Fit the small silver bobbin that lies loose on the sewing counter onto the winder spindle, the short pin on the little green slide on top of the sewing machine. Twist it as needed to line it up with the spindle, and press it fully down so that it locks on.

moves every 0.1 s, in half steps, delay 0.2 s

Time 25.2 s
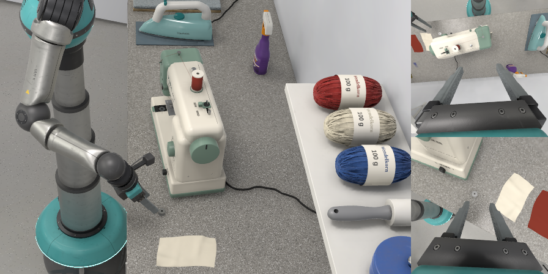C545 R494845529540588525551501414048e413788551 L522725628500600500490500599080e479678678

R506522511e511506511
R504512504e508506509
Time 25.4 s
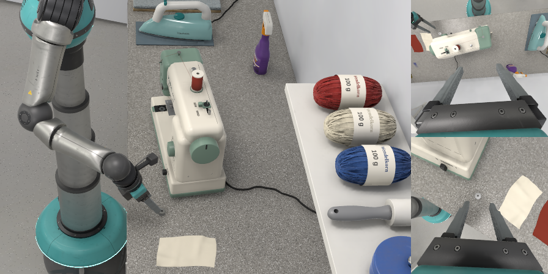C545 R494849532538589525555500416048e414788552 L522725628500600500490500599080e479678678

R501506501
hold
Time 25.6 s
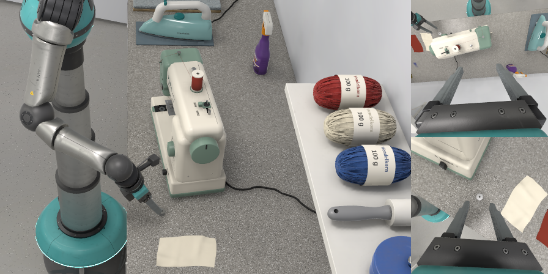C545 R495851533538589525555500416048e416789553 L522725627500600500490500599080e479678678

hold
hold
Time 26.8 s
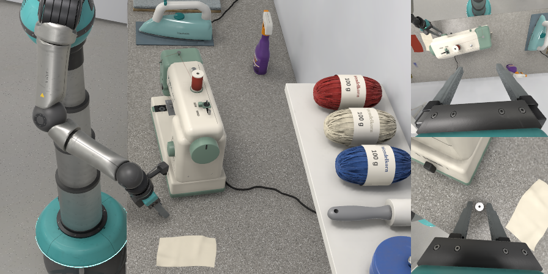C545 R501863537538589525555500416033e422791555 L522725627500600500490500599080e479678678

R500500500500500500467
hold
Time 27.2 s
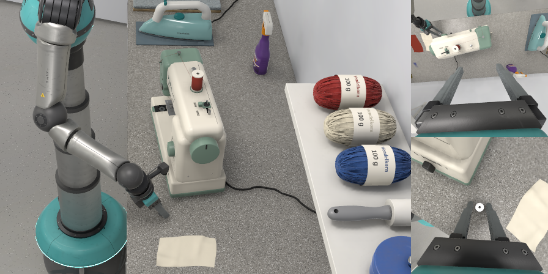C545 R501863537538589525555500416022e422791555 L522725628500600500490500599080e479678678

hold
hold
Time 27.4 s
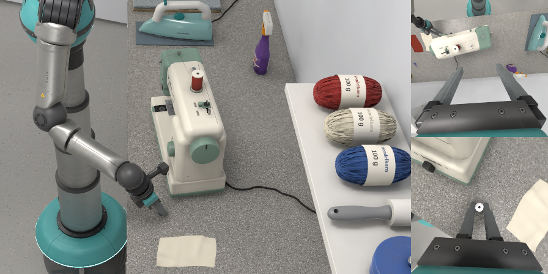C545 R501863537538589525555500416018e422791555 L522725628500600500490500599080e479678678

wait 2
R500480500e497500503
R499458499e490498501
R496438499e482496496
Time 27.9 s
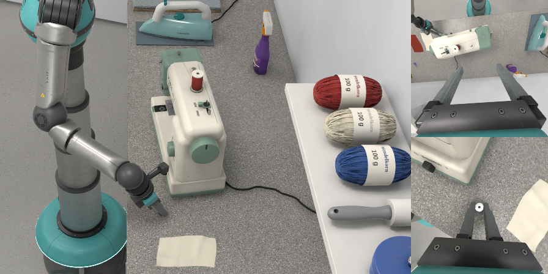C545 R501863537538589525555500416018e422791555 L522725628500600500490500599080e479678678

R494422500e477492489
R492404500e478490483
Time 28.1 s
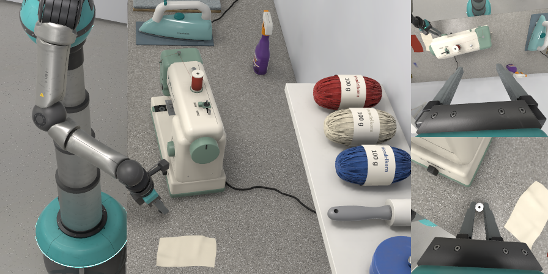C545 R501858537538589525555500416018e421791556 L522725627500600500490500600080e480678678

R492396500e482490481
R493394501503504500500e489490483
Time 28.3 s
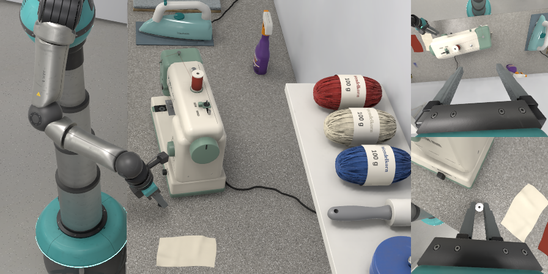C545 R500847537538589524555500416018e417789554 L522725628500600500490500599080e480678678

R494392503503508500500e494492483
R496392504500512500500e502494484
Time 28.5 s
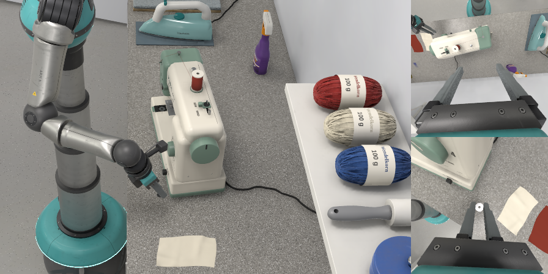C545 R499836537538589524554500416018e416788552 L522725628500600500490500599080e480678678

R497394506500514500500e503486469
R501394510500514500500e499470442
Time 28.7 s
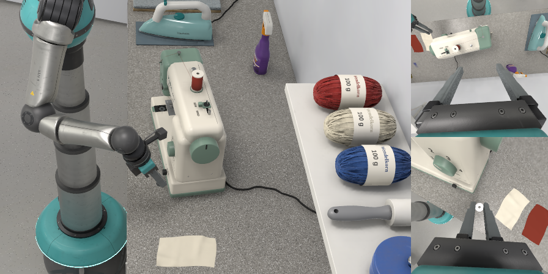C545 R499827537539589524552500415018e416788551 L522725628500600500490500599080e480678678

R506396517500514500500e501454424
R513398527501514499500e509444418
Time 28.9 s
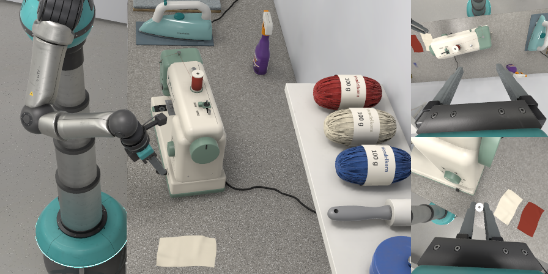C545 R498812538540589521546500411018e416785544 L522725628500600500490500599080e480678678

R520402537503514500500e525436414
R531414551503514500500e545426414
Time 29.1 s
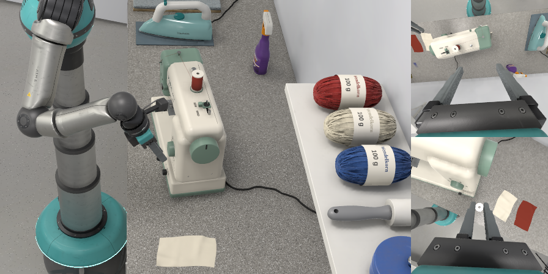C545 R499801540541589518541499409018e416779535 L522725627500600500490500599080e480678678

R542428565503514500500e567428426
R549446578501514499500e588438447
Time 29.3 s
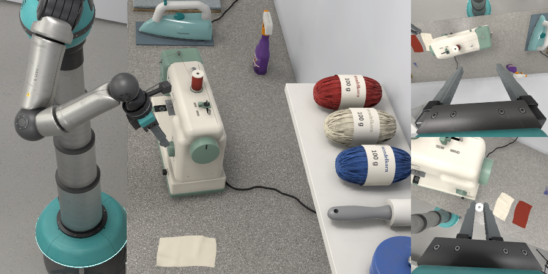C545 R501790545542589516537499407018e421771526 L522725628500600500490500599080e479678678

R552462584501514499500e602446467
R549478578501514499500e601454482
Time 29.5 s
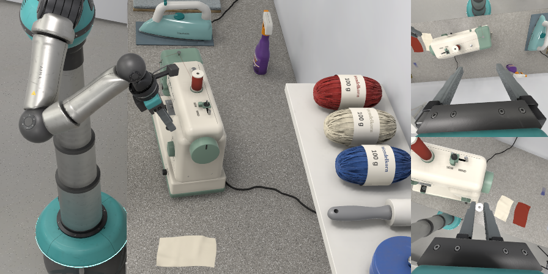C545 R506783552543589514532500405018e431763519 L522725627500600500490500599080e479678678

R543488570501512499500e593472501
R536494560
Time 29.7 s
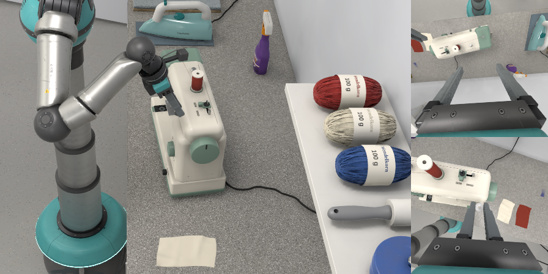C545 R510780559543589512528500404018e437760518 L522725627500600500490500599080e479678678

R531496551e562504523
R524498538501502499500e545500517
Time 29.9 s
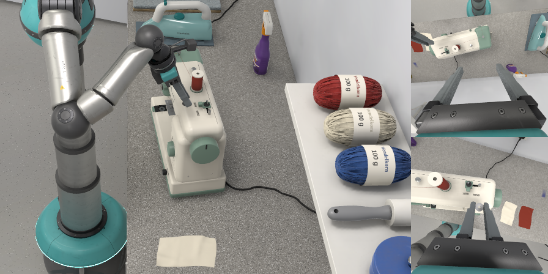C545 R515779569544589510523499403018e451757519 L522725627500600500490500599080e479678678

R517498526e530496510
R508500514e517498506
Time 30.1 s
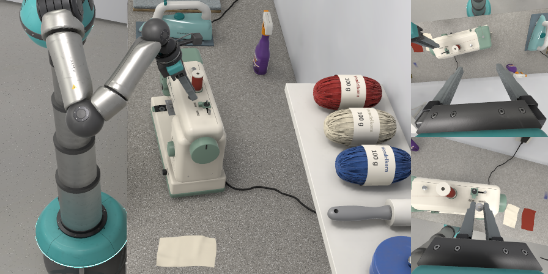C545 R518779573544589510523500403018e454757520 L522725628500600500490500599080e479678678

R503500509
R501500504
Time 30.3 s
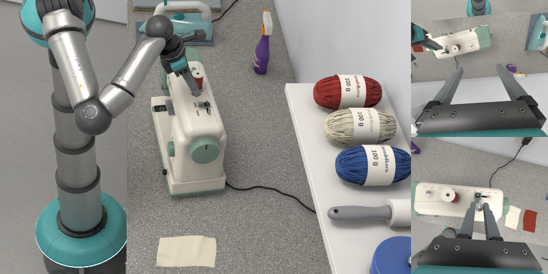C545 R520778576544589510522500403018e458757521 L522725628500600500490500599080e480678678

R501500501
hold
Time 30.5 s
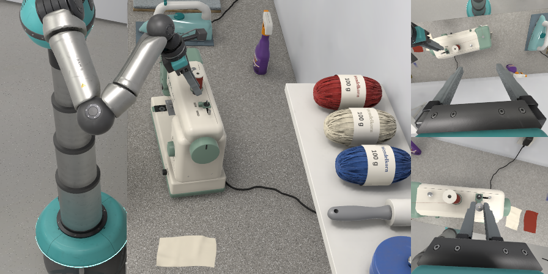C545 R520778577544589510522500403018e459757522 L522725628500600500490500599080e479678678

hold
hold
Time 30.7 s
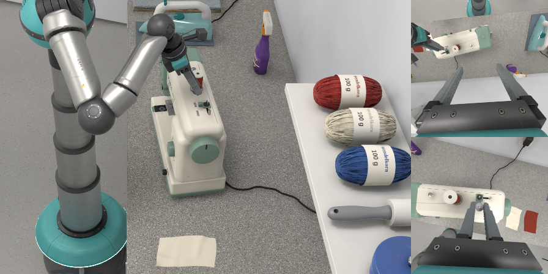C545 R520778577544589510522500403018e459757522 L522725628500600500490500599080e479678678

R510504501
R520510506
R528514506
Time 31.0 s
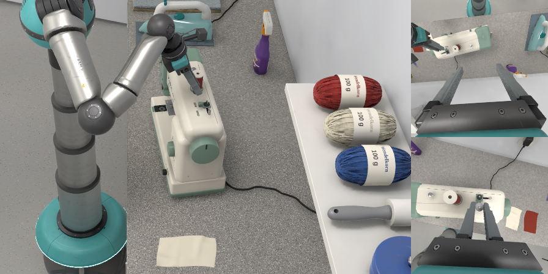C545 R521779577544589510522500403018e459757522 L522725627500600500490500599080e479678678

R531516506
R525516506
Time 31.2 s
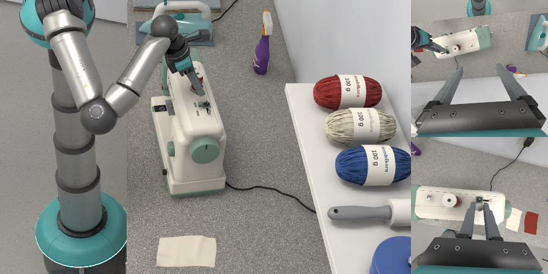C545 R524780578544589510522500403018e461758524 L522725628500600500490500599080e480678678

R518514504
R508514503
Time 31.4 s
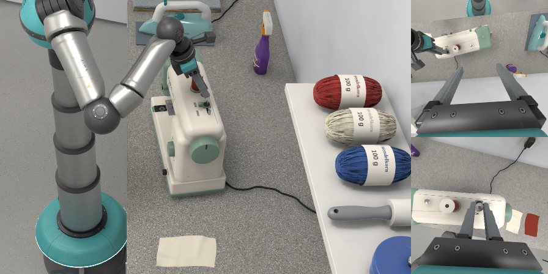C545 R527782578544589510522500403018e462759525 L522725627500600500490500599080e479678678

R503514500
R500512500
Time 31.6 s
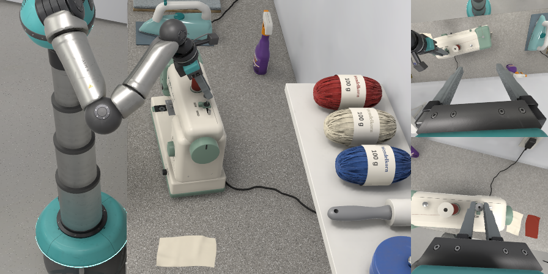C545 R528783579544589510522500403018e463760526 L522725628500600500490500599080e479678678

R500508500
hold
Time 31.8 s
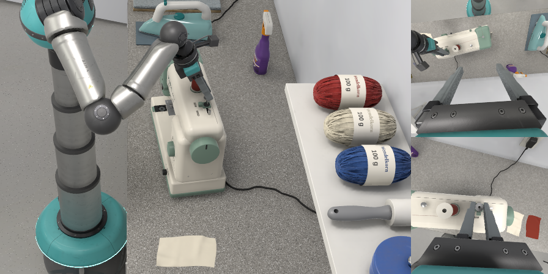C545 R528785579544589510522500403018e462761526 L522725628500600500490500599080e479678678

hold
hold
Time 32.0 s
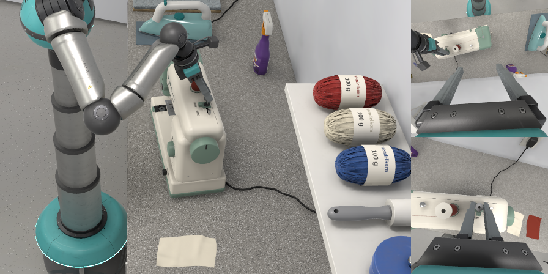C545 R528785579544589510522500403018e462761526 L522725628500600500490500599080e479678678

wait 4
R499502499
R499506499
R500506500
R500504500
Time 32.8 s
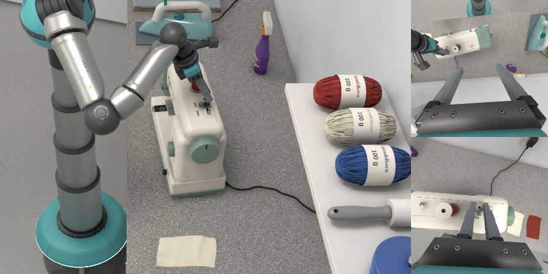C545 R528786578544589510522500403018e461761526 L522725628500600500490500599080e479678678

R500504500
hold
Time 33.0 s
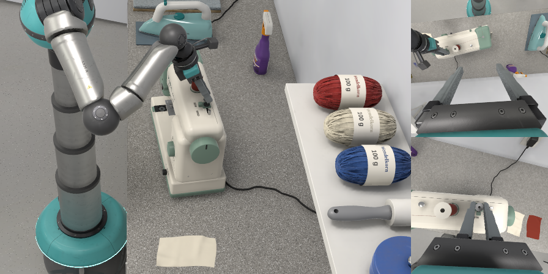C545 R528786578544589510522500403018e461761526 L522725627500600500490500599080e479678678

R500502500
R500502500
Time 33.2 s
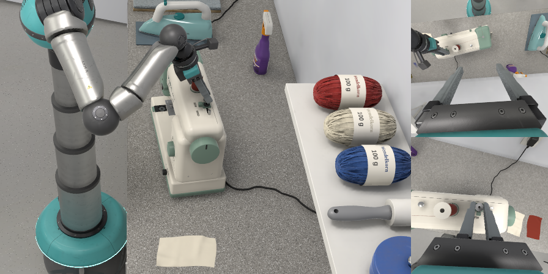C545 R528787578544589510522500403018e461761526 L522725628500600500490500599080e479678678

R500504500
hold
R500506500
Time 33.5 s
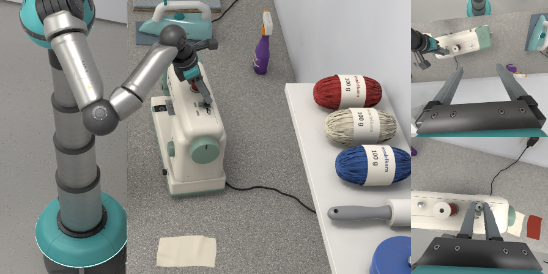C545 R528787578545589510522500403018e461761526 L522725628500600500490500599080e479678678

hold
hold
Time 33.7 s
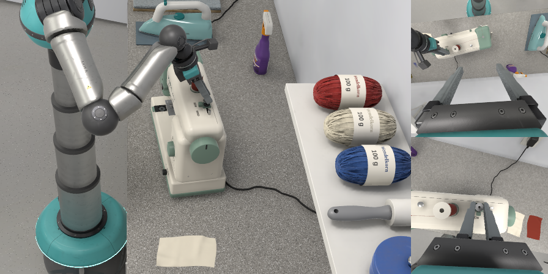C545 R528787578545589510522500403018e461761525 L522725628500600500490500599080e479678678

R500504500
R500500500
R500498500
hold
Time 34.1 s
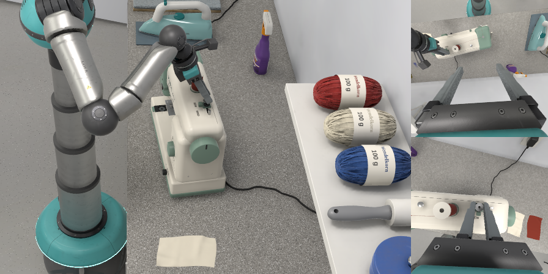C545 R528787578545589510522500403018e461761526 L522725628500600500490500599080e479678678

hold
hold
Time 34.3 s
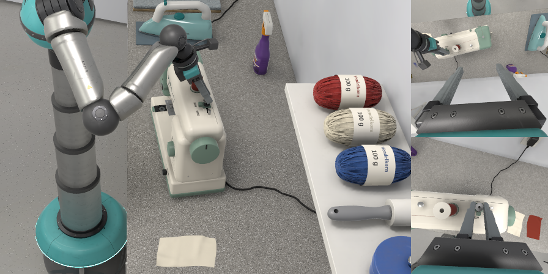C545 R528787578544589510522500403018e461761526 L522725628500600500490500599080e479678678

R501502501
hold
R500504500
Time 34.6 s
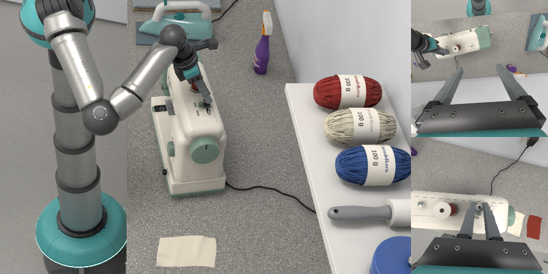C545 R528787578544589510522500403018e461761526 L522725628500600500490500599080e479678678

hold
hold
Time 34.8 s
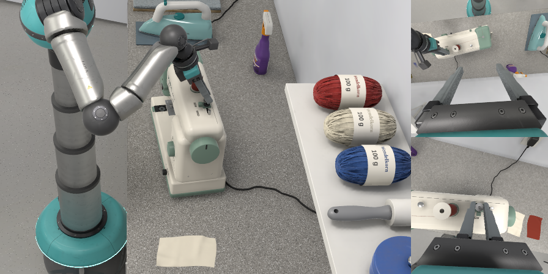C545 R528787579544589510522500403018e461761526 L522725628500600500490500599080e479678678

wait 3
R499498499
R499496499
R500498500
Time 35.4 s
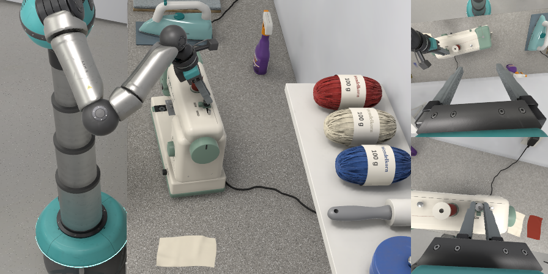C545 R528787579544589510522500403018e461761526 L522725628500600500490500599080e479678678

R500500500
R500502500
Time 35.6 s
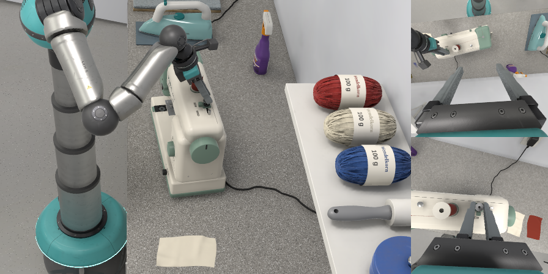C545 R528787578544589510522500403018e461761525 L522725628500600500490500599080e479678678

R500504500
hold
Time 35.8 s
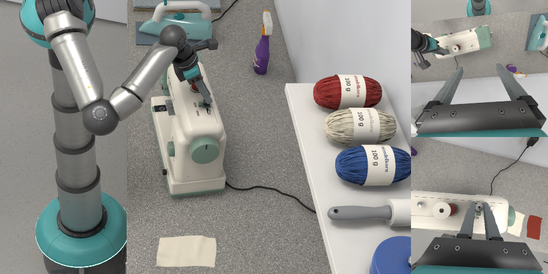C545 R528787578544589510522500403018e461761526 L522725628500600500490500599080e479678678

hold
hold
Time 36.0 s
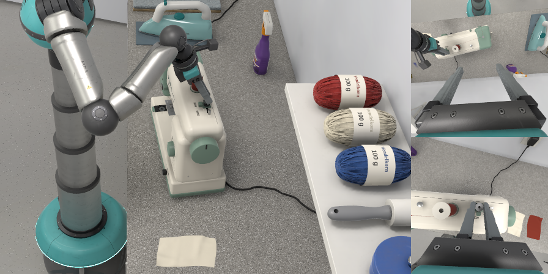C545 R528787578544589510522500403018e461761526 L522725628500600500490500599080e479678678

R501500501
R501500499
hold
R499500499
hold
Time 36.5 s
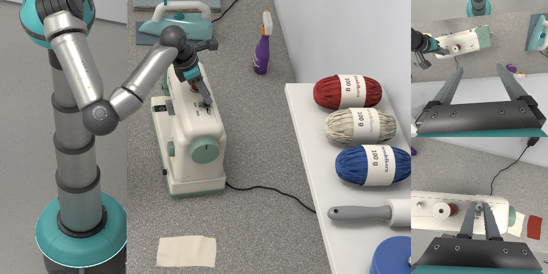C545 R528787578544589510522500403018e461761525 L522725628500600500490500599080e479678678

R499502499
R500502500
R500502500
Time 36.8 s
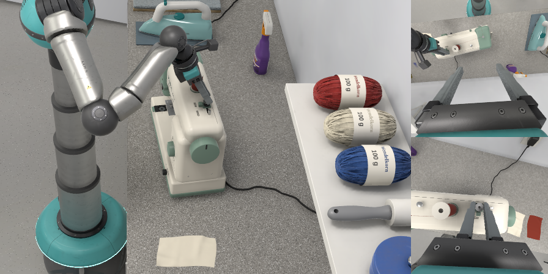C545 R528787578544589510522500403018e460761525 L522725628500600500490500599080e479678678

hold
hold
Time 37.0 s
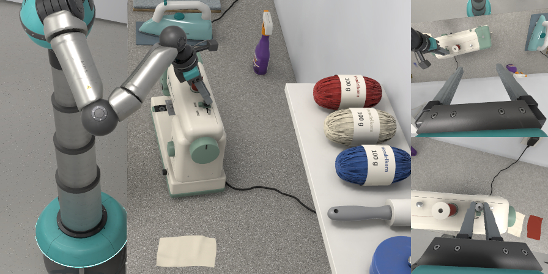C545 R528788578544589510522500403018e460761525 L522725628500600500490500599080e479678678

R500508500
R500514500
R500516500
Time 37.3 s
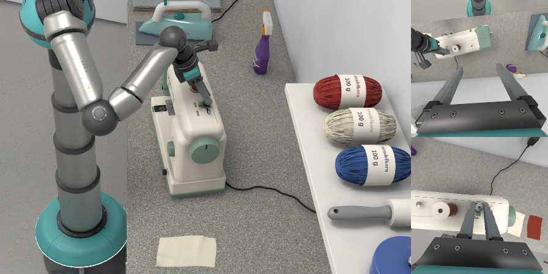C545 R528788578544589510522500403018e460761525 L522725628500600500490500599080e479678678

R501516501
R501518501
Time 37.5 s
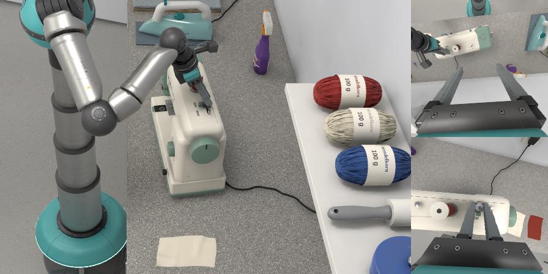C545 R528790578544589510522500403018e459762525 L522725628500600500490500599080e479678678

R503524500
hold
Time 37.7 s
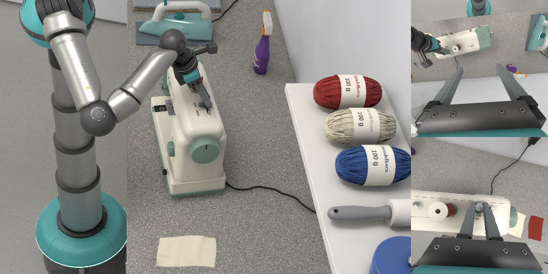C545 R528790578545589510522500403018e459762525 L522725628500600500490500599080e479678678

hold
hold
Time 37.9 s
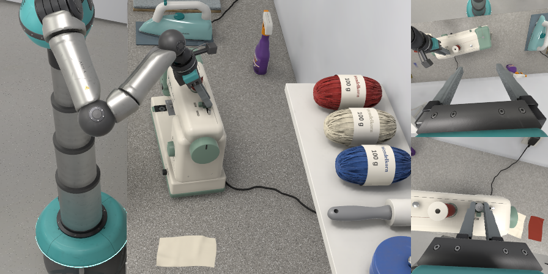C545 R528791578546588510522500403019e459762525 L521725628500600500490500599080e479678678

hold
R500512500
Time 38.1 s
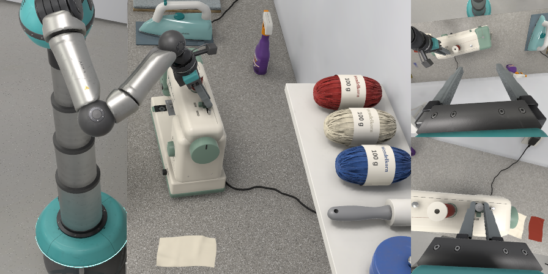C545 R528791578546588510522500403018e459762525 L521725628500600500490500599080e480678678

R499504499
R499502499
R499500499
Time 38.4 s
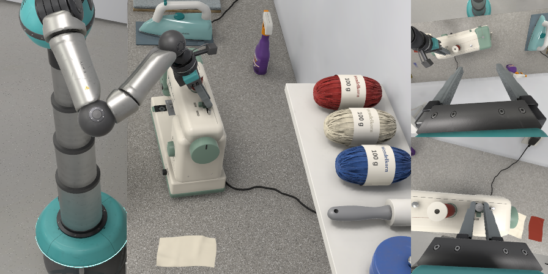C545 R528791578545588510522500403018e459762525 L522725628500600500490500599080e480678678

R497498500
hold
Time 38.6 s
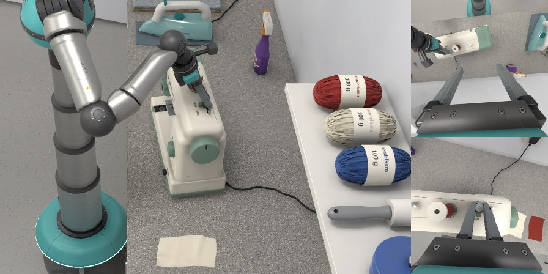C545 R528791578545589510522500403018e459762525 L522725628500600500490500599080e479678678

hold
hold
